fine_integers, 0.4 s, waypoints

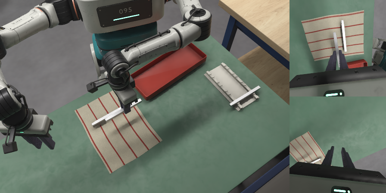R 542 -358 996, 0 0 -100, -31 -95 0, 32. L 450 -82 942, -2 0 -100, -95 -31 1, 11. Camera 922 -88 1763, -52 9 -85, 24 97 -5
54189,-35765,99620,-31012,4944,14,3194,45038,-8238,94155,25399,-18402,-241,1130

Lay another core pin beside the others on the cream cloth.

54177,-35758,99597,-31003,4941,18,3194,45211,-12976,89701,25391,-18415,3,30
